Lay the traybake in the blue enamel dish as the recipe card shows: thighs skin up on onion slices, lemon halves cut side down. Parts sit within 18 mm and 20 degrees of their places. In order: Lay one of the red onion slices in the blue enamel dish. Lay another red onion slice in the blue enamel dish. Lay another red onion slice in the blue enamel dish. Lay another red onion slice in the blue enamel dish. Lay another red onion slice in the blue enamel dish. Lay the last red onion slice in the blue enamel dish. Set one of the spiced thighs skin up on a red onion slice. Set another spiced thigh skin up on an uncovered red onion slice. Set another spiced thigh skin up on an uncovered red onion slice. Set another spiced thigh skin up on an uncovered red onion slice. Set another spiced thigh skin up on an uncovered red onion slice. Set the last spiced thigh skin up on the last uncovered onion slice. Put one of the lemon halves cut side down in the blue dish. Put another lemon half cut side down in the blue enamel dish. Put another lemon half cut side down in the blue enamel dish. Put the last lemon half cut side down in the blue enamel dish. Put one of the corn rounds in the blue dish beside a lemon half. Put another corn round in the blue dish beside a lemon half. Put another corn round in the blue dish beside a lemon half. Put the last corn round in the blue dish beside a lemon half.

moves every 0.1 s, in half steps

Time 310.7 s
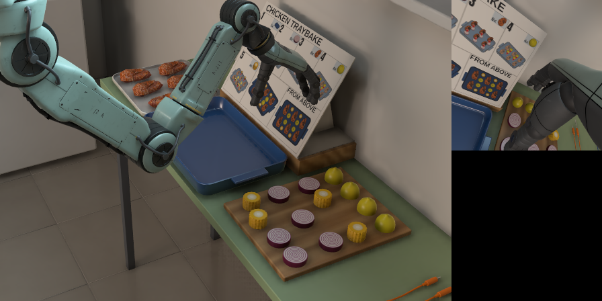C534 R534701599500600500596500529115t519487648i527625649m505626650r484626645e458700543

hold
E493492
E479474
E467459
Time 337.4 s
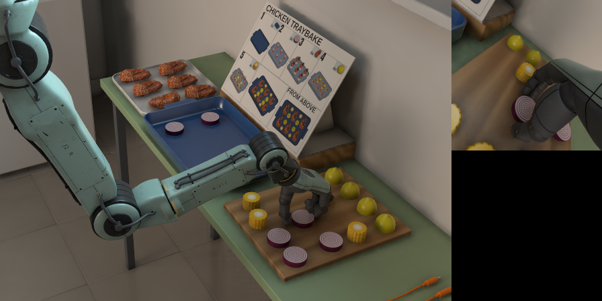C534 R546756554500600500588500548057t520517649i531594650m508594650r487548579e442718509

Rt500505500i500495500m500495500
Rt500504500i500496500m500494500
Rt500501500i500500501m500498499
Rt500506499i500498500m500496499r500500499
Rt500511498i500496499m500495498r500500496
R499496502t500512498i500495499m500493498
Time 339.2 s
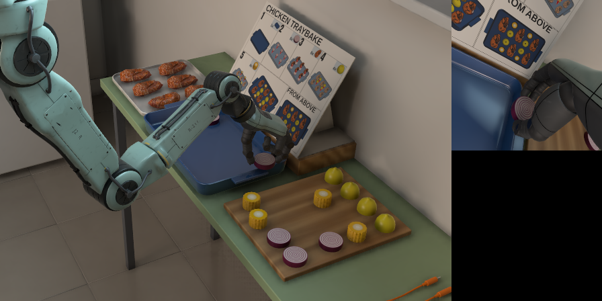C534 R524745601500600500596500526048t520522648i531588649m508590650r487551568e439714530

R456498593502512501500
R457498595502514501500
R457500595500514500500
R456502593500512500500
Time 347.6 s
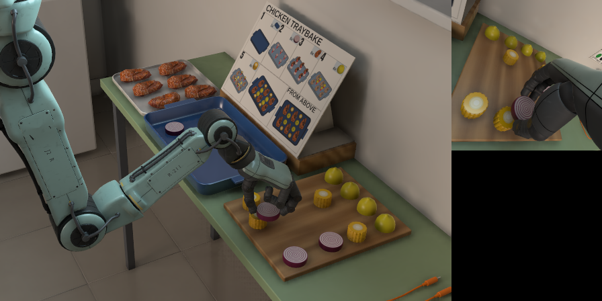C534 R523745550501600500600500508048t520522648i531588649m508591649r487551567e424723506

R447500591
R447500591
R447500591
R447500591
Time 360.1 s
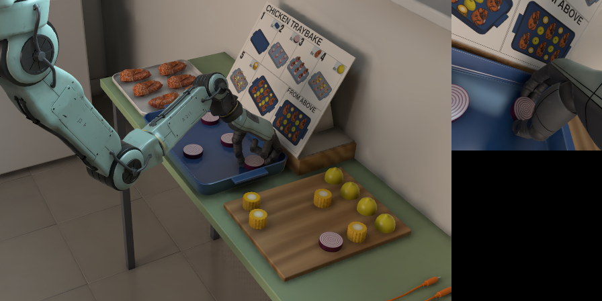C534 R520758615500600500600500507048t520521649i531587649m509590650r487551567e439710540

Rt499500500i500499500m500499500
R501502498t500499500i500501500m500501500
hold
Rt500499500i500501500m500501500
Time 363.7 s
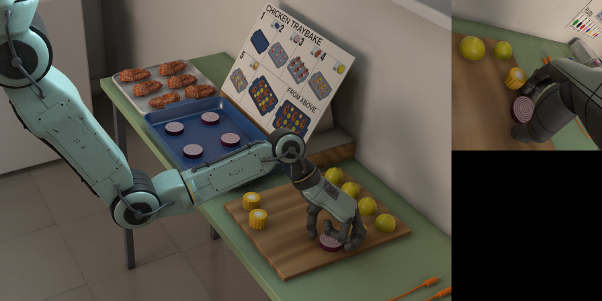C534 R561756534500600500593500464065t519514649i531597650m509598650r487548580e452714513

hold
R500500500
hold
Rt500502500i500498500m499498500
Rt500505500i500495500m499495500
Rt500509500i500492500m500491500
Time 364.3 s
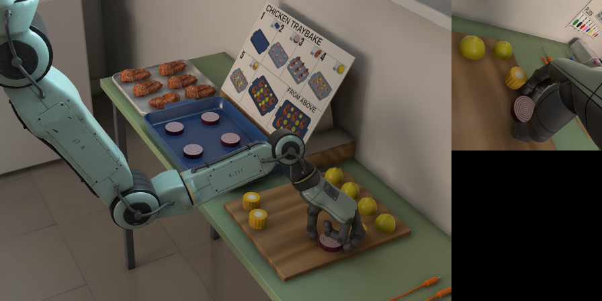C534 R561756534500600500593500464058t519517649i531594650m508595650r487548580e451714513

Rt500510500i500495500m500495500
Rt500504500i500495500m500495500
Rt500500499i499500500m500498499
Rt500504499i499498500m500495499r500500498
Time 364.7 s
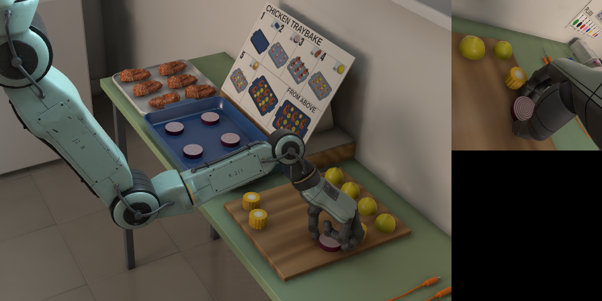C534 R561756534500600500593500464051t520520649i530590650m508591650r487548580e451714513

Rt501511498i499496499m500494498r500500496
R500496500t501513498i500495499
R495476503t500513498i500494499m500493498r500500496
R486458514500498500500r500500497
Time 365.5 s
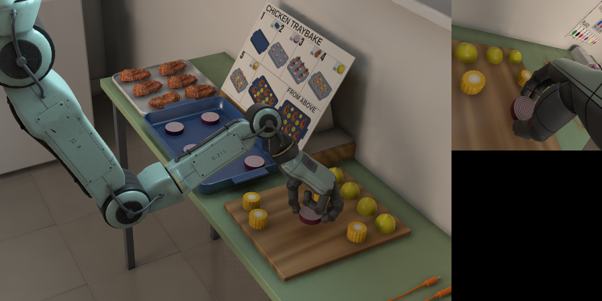C534 R548745547501600500595499469049t519522648i531588649m508590650r487549571e446716516

R427494572500492503500
R427498572500492503500r500501497
R425500570502492501500
R425502573502490501500
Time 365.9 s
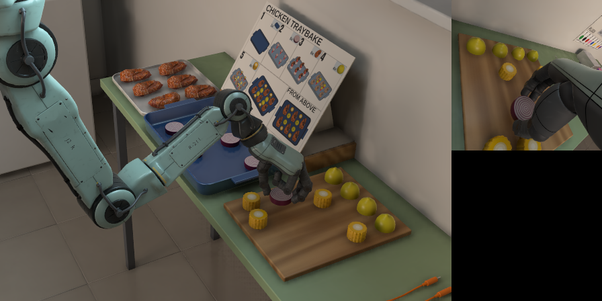C534 R532744563501600500597499475049t519522648i531588649m508590650r487550568e437718518

R425502573500492503500r500501499
R427500572499492502500
R427500572499490502500
R427502572502492501500
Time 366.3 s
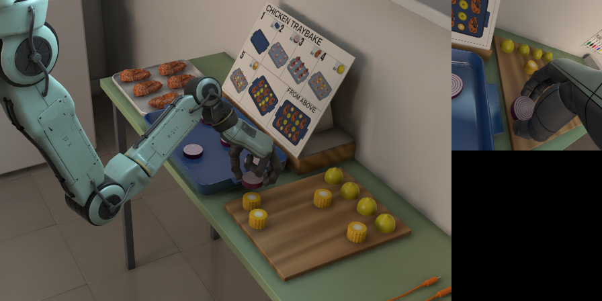C534 R515744579501600499598499481049t519522648i531588649m508590650r487551567e431719521

R427502572502492501500
R428502570500492503500
R431504567500492503500
R439506561502492501500
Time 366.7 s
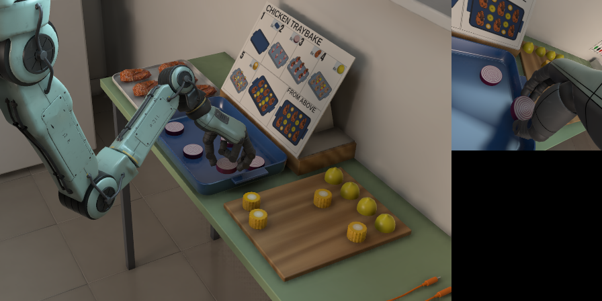C534 R500745594501600500599499487049t519522648i531588649m508590650r487551567e427719525

R453508547502494501500
R467508533
R484506516
R496502505502498501500
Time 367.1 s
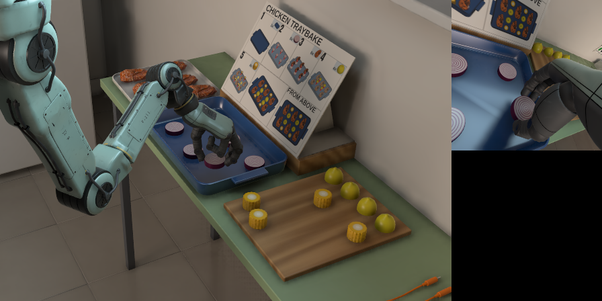C534 R494747600500600500599500489049t519522648i531588649m508590650r487551567e425719528

hold
hold
R500524497
R500548497
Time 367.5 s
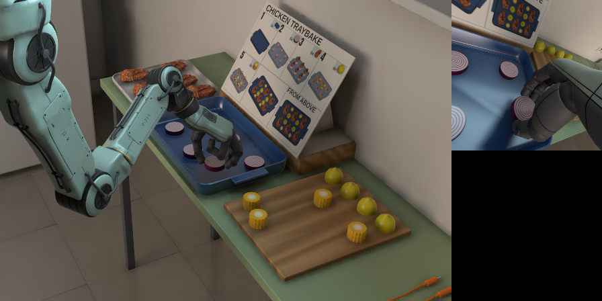C534 R494750600500600500599500490049t519522648i531588649m508590650r487551567e424719527

R501552498
R500540500500500500500
R498522499
R500506500
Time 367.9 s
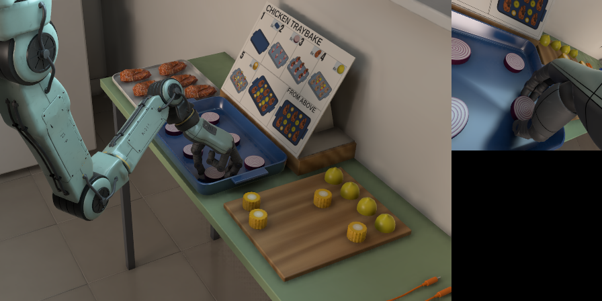C534 R494758600500600500599500490049t519522648i531588649m508590650r487551567e423720525

R500500500
hold
Rt501509499i499496500m500494499
R500502500t500503500i500499500m500498500
R500504500t500499500i500501500m500501500
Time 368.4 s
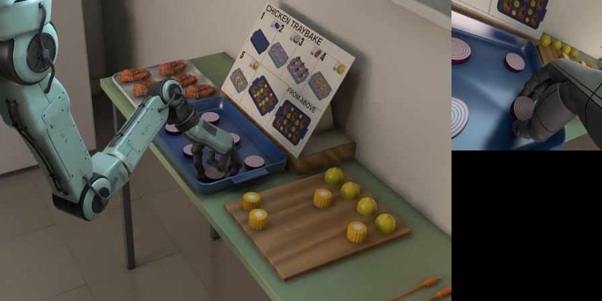C534 R494758600500600500599500490050t520521648i531589650m508591650r487551567e423720525

hold
Ri500501500m500501500
Rt500499500i500501500m500501500
R500496500t500497500i500503500m500503500
R500482500t500493500i500507500m500506500r500499504
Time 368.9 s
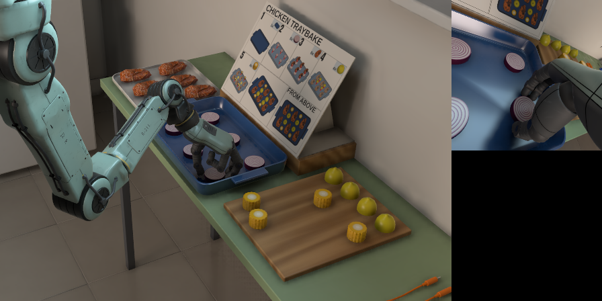C534 R494758600500600500599500490056t519518648i531592650m508594650r487551567e423720525

R500464500t500495500i500507500r500497507
R500442500r500497508
R500428500r500499507
R500430500r500500505
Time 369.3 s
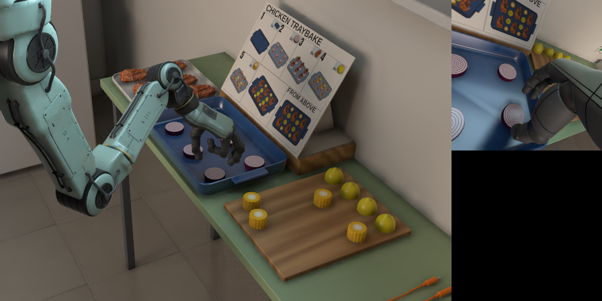C534 R494744600500600501599500490065t519514648i531598650m508598650r487548577e425719527

R500440500
R500462500r500500502
R500484500
hold
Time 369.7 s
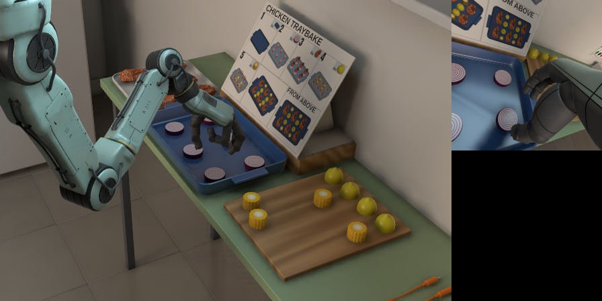C534 R494737600500600500599500490065t519514648i531598650m508598650r487548579e426718530

R500498500
hold
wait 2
B500500503
B500500508
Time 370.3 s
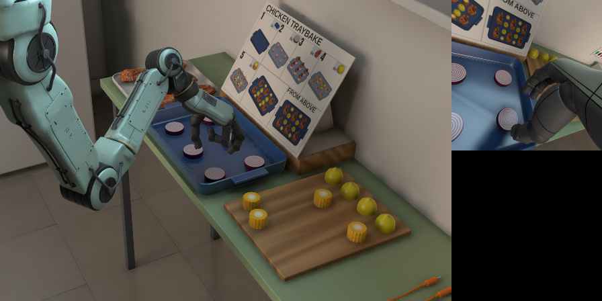C534 R493737601500600500600500490065t519514648i531598650m508598650r487548579e426717531

B500500515
R500500500 B500500521
R499500502 B500500526
B500500531
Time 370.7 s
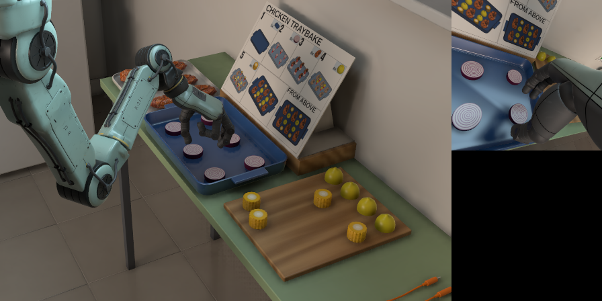C534 R485737608500600500600500497065t519514648i531598650m508598650r487548579e424717533

B500500536
B500500541
B500500546
B500500550
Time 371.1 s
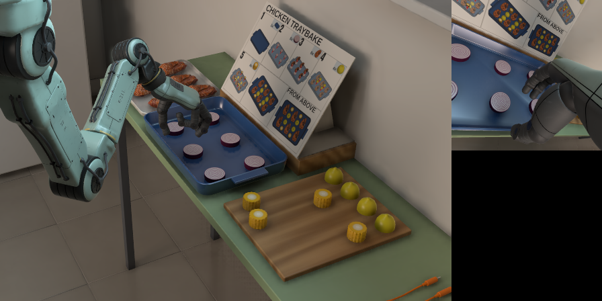C534 R469737619500600500599500510065t519514648i531598650m508598650r487548579e419717537

B500500554
R498500501 B500500558
B500500561
B500500563
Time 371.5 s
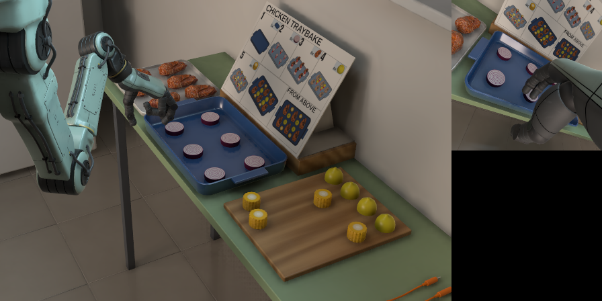C534 R445737632500600500596500528065t519514648i531598650m508598650r487548579e410717541

B500500565
B500500566
B500500567
B500500568
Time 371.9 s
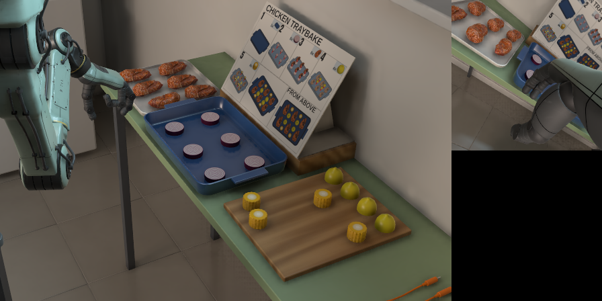C534 R415737640500600500588500547065t519514648i531598650m508598650r487548579e400717544

B500500569
B500500569
B500500567
B500500565
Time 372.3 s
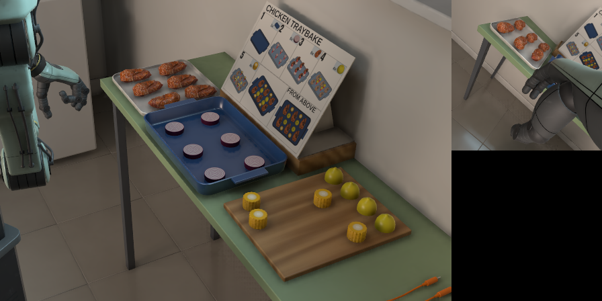C534 R384737642500600500576500565065t519514648i531598650m508598650r487548579e389717545

B500500564
B500500561
B500500558
B500500555
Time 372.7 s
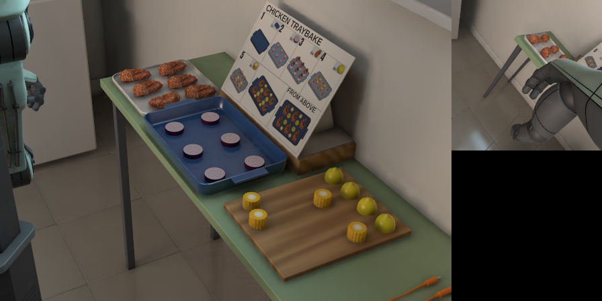C534 R356737638500600500563500578065t519514648i531598650m508598650r487548579e379717544

B500500552
B500500547
B500500543
R502500500 B500500538
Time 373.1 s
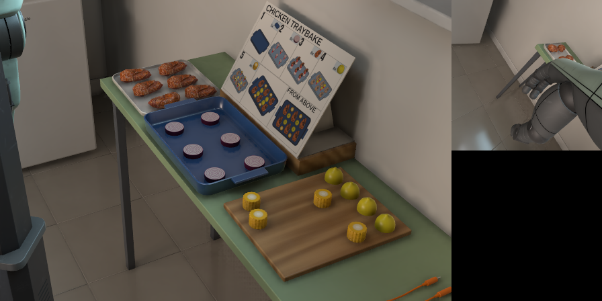C534 R336737632500600500551500586065t519514648i531598650m508598650r487548579e371717542

B500500533
B500500528
B500500522
B500500516
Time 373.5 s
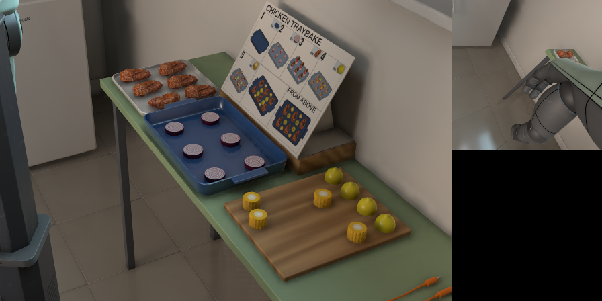C534 R325737627500600500544500590065t519514648i531598650m508598650r487548579e367717540

R504500501 B500500510
B500500505
B505500501
B514500500
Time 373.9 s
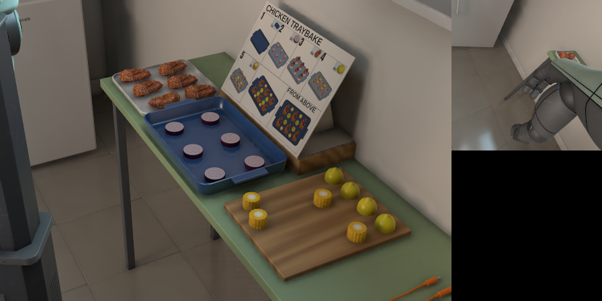C534 R324737627500600500543500590065t519514648i531598650m508598650r487548579e367717540

R499500502 B526500500
B537500500
B545500500
B551500500
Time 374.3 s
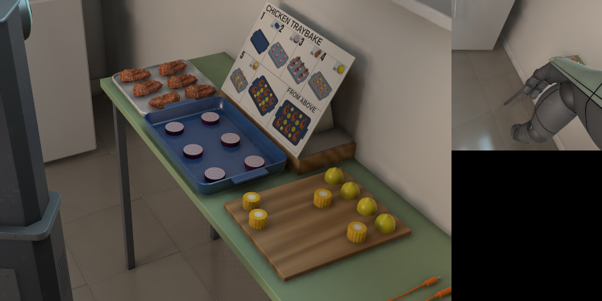C534 R324737645500600500543500590065t519514648i531598650m508598650r487548579e367717555

B555500500
B555500500
B553500501
B549500501
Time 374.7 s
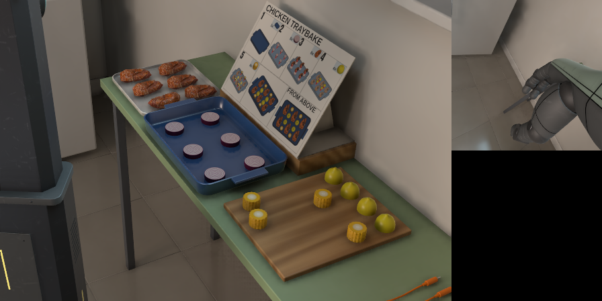C534 R325737669500600500543500590065t519514648i531598650m508598650r487548579e368717579

B542500500
B533500500
B522500500
R500498496 B510500500
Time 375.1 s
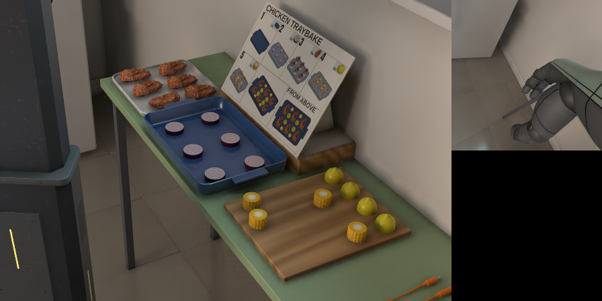C534 R326737682500600500543501590065t519514648i531598650m508598650r487548579e369717594

B502500496
B499500489
B499500479
R503500503 B500500469
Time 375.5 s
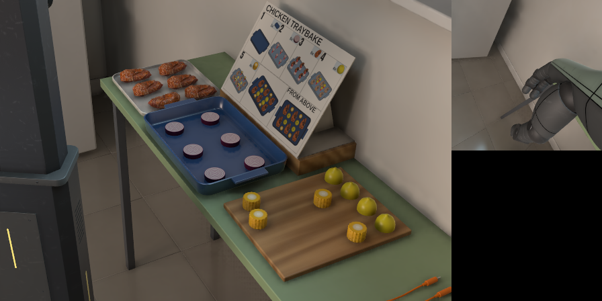C534 R332737684500600500547500588065t519514648i531598650m508598650r487548579e370717596

B500500461
B500500454
B500500448
R502500499 B500500443
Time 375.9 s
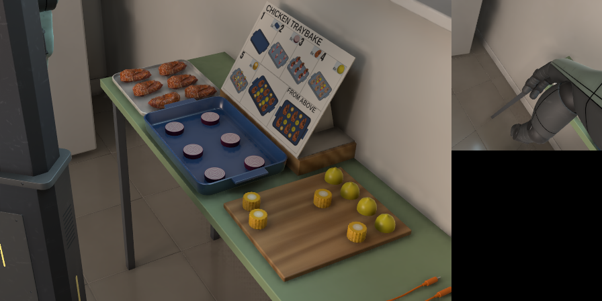C534 R353737692500600500559500580065t519514648i531598650m508598650r487548579e377717598

B500500439
B500500437
B500500436
B500500436
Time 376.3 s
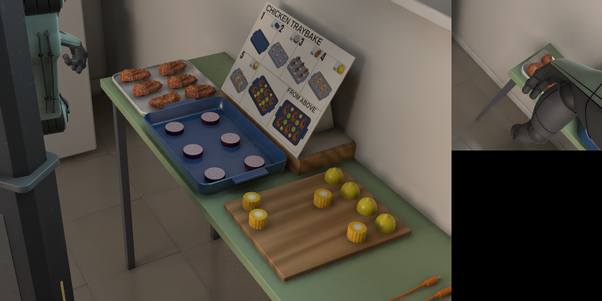C534 R382737697500600500574500567065t519514648i531598650m508598650r487548579e387717600

B500500439
B500500443
B500500447
B500500453
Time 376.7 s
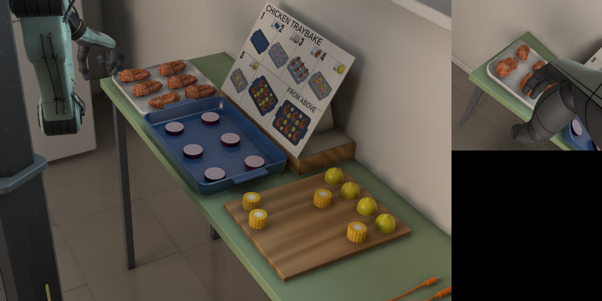C534 R408737697500600500584500554065t519514648i531598650m508598650r487548579e397717600

B500500460
R498498500 B500500469
B500500477
R498500501 B500500487
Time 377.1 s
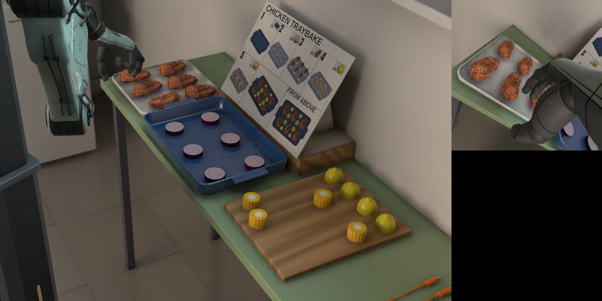C534 R421737695500600500589500546065t519514648i531598650m508598650r487548579e402717600

R496502501
hold
R500498500
hold
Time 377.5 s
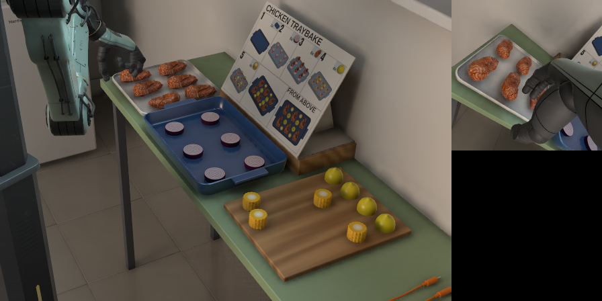C534 R421737695500600500589500546065t519514648i531598650m508598650r487548579e402717600

hold
hold
E488500
E462500
E434500
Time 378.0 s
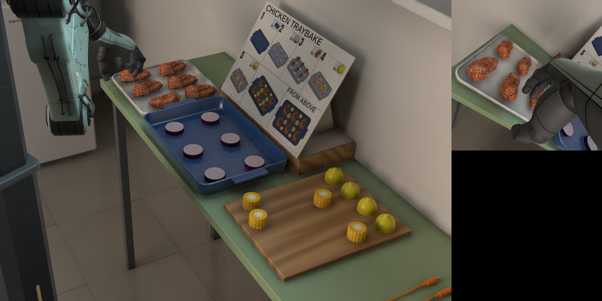C534 R421737695500600500589500546065t519514648i531598650m508598650r487548579e402717600

E418500
E424500
E450500
hold
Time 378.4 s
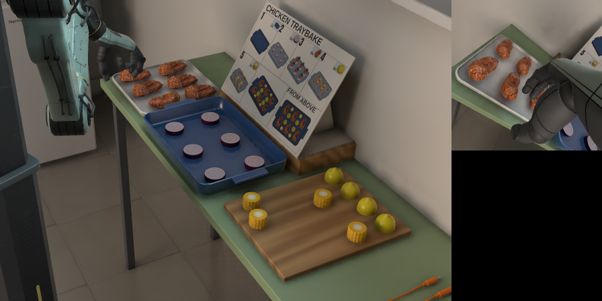C534 R421737695500600500589500546065t519514648i531598650m508598650r487548579e402717600

hold
hold
hold
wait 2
R500498500
